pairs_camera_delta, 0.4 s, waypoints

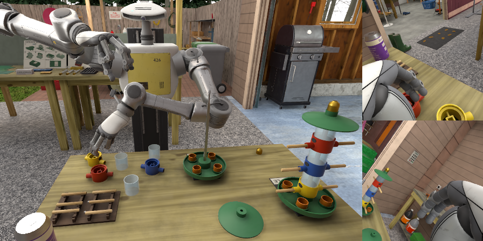R -178 -143 630, 41 91 10, 73 -26 -63, 60, tips 12 13 134, 26 89 136, 7 89 135, -11 43 72. L -295 95 819, -38 78 50, 33 -40 86, 67, tips 12 -9 134, 26 -93 136, 7 -93 136, -11 -44 71. Base. Camera 513, 1 -91 -41

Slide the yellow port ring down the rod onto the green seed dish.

R: position x=+1 y=+0 z=+0 rotation rx=+0.0 ry=+0.0 rz=+0.1 grip=+1 thumb thumb_x=+0 thumb_y=+1 thumb_z=+0 index index_x=+0 index_y=+0 index_z=+0 middle middle_x=+0 middle_y=+1 middle_z=+0 ring ring_x=+0 ring_y=+0 ring_z=+0 | L: position x=-20 y=+2 z=+6 rotation rx=-0.1 ry=-0.3 rz=+0.6 thumb thumb_x=+0 thumb_y=+0 thumb_z=+0 index index_x=+0 index_y=+0 index_z=+0 middle middle_x=+0 middle_y=+0 middle_z=+0 ring ring_x=+0 ring_y=+0 ring_z=-1 | base forward=+0 left=+0 turn_left=-0.1
